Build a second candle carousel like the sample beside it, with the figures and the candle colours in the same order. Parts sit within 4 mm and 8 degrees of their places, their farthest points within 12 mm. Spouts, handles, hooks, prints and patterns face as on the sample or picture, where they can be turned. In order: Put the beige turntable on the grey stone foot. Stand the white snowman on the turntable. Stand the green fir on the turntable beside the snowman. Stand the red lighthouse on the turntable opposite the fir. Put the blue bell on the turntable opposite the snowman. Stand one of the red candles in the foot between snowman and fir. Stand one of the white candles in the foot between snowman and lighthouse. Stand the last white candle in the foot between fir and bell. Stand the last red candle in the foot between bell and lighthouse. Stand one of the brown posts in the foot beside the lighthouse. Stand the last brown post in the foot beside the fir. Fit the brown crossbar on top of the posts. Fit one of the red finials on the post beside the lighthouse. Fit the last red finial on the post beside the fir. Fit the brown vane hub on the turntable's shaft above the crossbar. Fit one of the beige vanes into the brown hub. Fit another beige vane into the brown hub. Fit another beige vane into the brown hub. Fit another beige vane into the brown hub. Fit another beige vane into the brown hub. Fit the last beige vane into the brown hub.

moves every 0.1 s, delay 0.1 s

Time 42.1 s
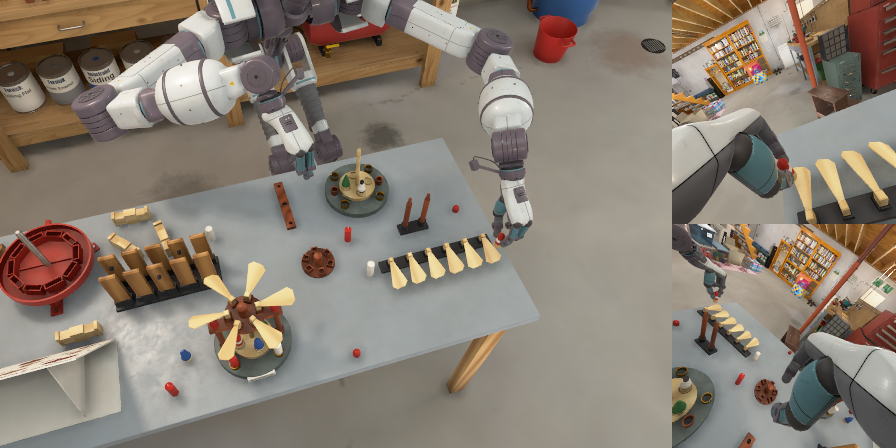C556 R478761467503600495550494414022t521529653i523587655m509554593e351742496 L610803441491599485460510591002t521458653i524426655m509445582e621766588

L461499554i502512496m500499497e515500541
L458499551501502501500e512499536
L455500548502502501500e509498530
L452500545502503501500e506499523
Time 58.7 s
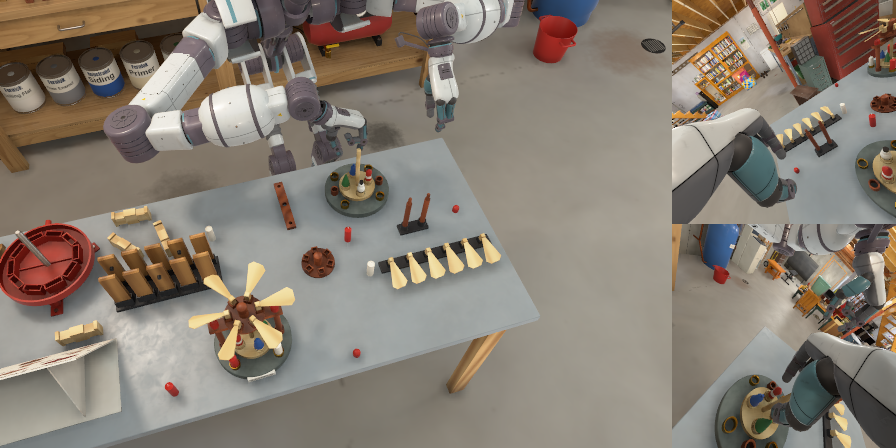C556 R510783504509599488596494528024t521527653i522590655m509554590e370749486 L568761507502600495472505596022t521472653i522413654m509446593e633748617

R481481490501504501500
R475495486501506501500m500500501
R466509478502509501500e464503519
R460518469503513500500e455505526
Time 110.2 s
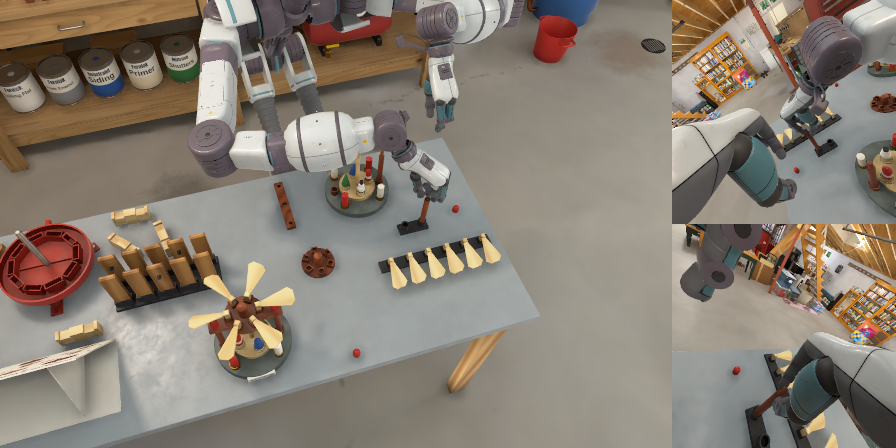C556 R564791465506600497589493455006t522538653i524573655m509554592e423754476 L568761508502600495472505596022t521472653i522413654m509446593e633748617

Rt500504500i500494500
Rt500504500i501494500
Rt500499500i501498500
Rt500503499i501496498
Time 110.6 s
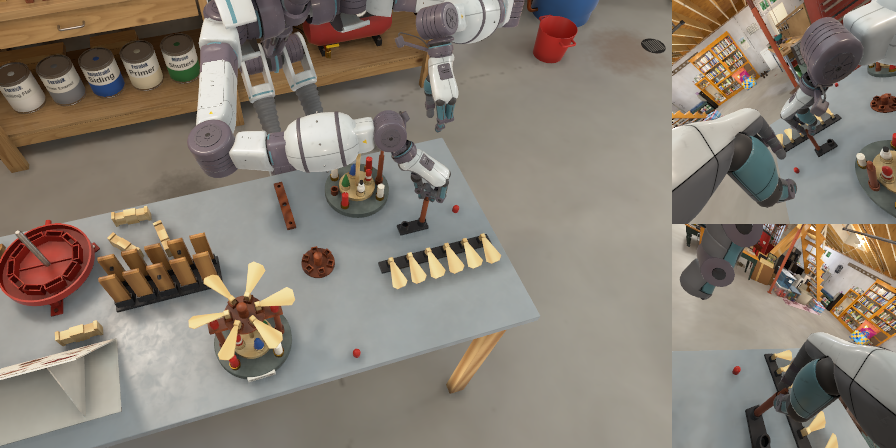C556 R564791465506600497589493455000t522541653i525569656m509554592e423754476 L568761508502600495472505596022t521472653i522413654m509446593e633748617

R500499500t501507498i501492497m500500496
R500491500t501512497i500494497
R499481501t501509498i500498499e500488499
R493475503t501506498i500501499m500500496e495484499
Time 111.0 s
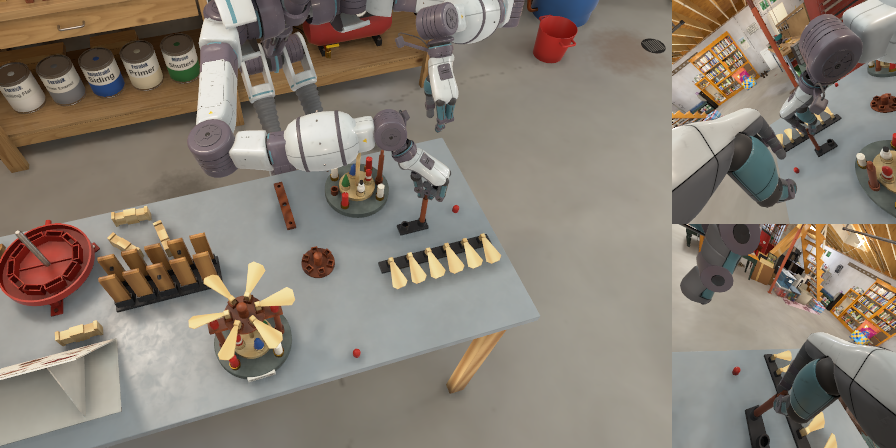C556 R564789465506600497589494455000t521539654i525564655m509554589e423754476 L568761507502600495472505596022t521472653i522413654m509446593e633748617

R485475506i500501499m500500496
R471477512t502507498i500501499m500500496
R459479517501501500500i500501499
R449479520t502508498i500500499m500500498e454490502
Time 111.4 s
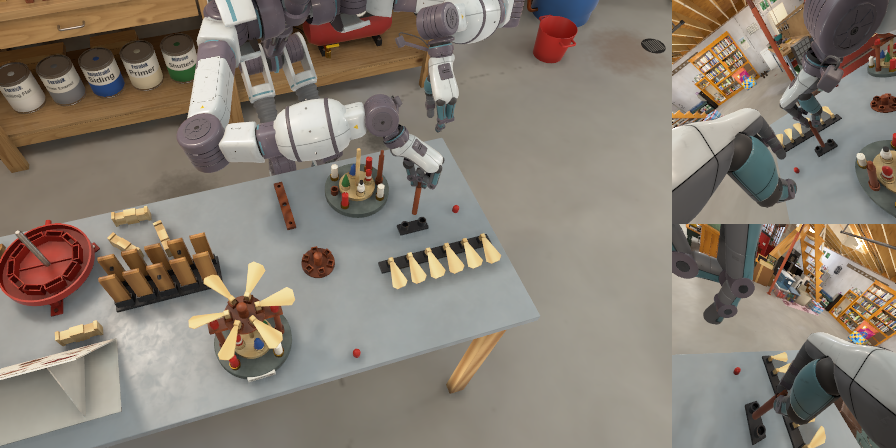C556 R556779469506600497589493454000t521539653i525564655m509555585e418749476 L568761508501600495472505596022t521472653i522413654m509446593e633748617

R444478522t502509498i500499499m500500498e450489504
R443478524t502510498i500498499m500501497e448487507
R443478524501501501500t502511497i500498498m500501497
R443480523t502512497i501497498m500501497
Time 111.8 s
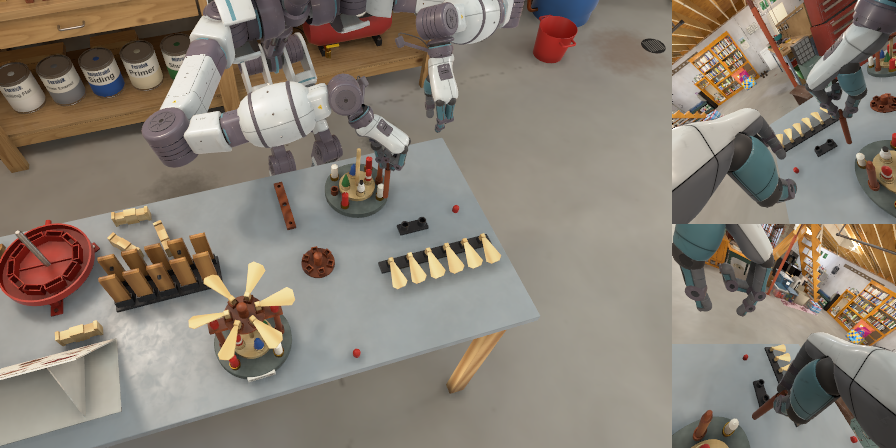C556 R534771478507600497588493453000t521539653i525564655m509555582e398745477 L568761507501600495472505596022t521472653i522413654m509446593e633748617

R444486523i501495497
R448495522t501508498i501492497m500500498
R452505520i501490497e454500517
R461517516
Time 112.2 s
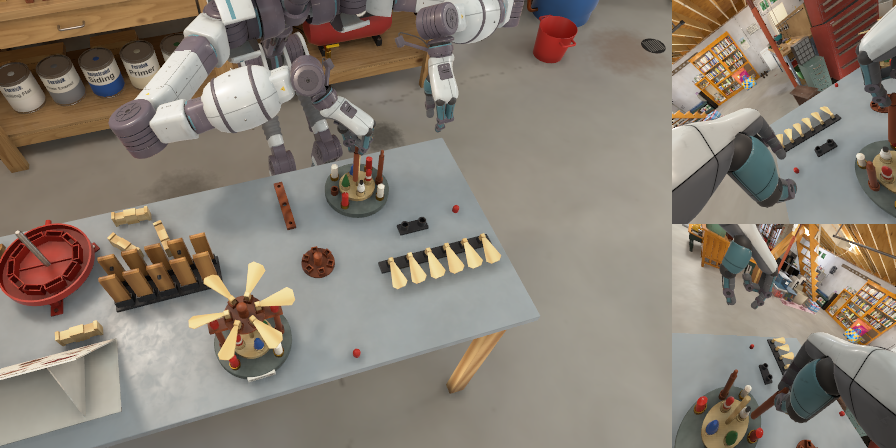C556 R513766487507600497588493453000t522543652i524569655m509556579e377743483 L567761508501600495472505596022t521472653i522413654m509446593e633748617

R470523512
R481527508501500501500
R488527505t502504499i501494498
R493522503t501502500i500496499m500500501
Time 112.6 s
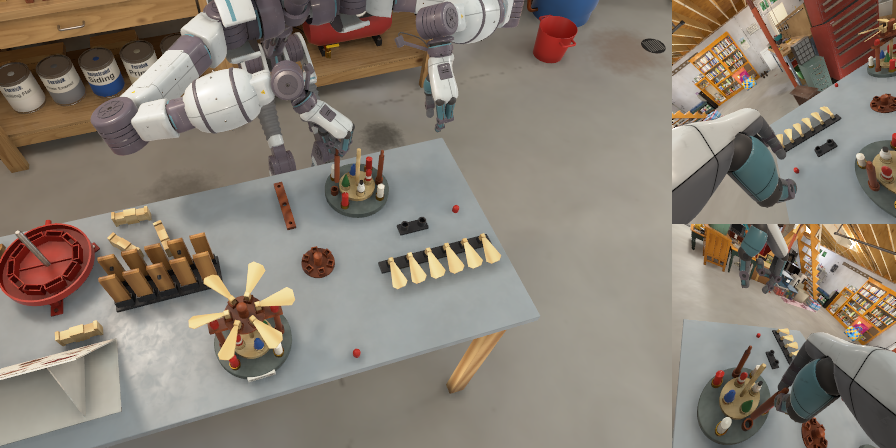C556 R501775492506600497588493453000t522543652i525568655m509556579e363746489 L567761508501600495472505596022t521472653i522413654m509446593e633748617

R496514502m500500503
R498506501m500499504
hold
hold
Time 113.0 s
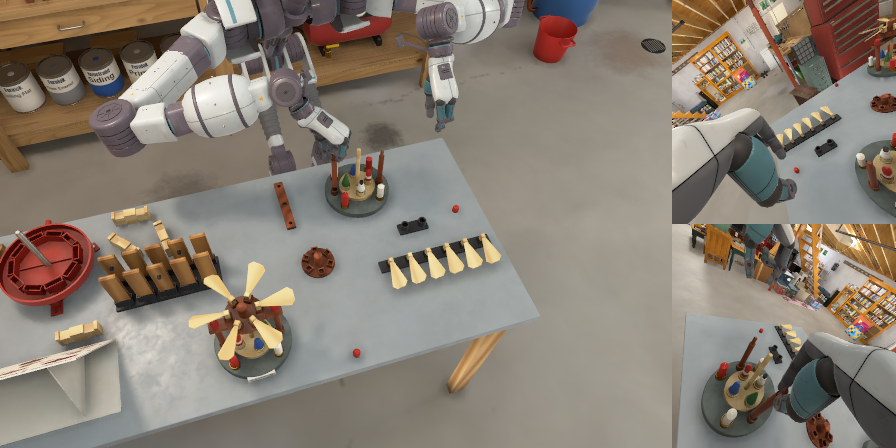C556 R500780492506600498588494453000t522541653i524568656m509555582e361750490 L568761508502600495472505596022t521472653i522413654m509446593e633748617

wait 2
R500503497
R500505495
R500506496
R500504498
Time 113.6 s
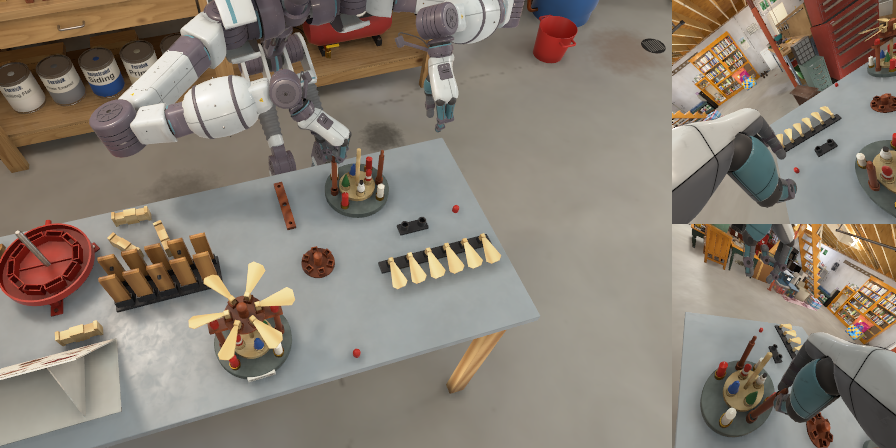C556 R500782492506600498588494453000t522541653i524568656m509555583e361750490 L568761508502600495472505596022t521472653i522413654m509446593e633748617

hold
R500501500
R500502500
R500504500
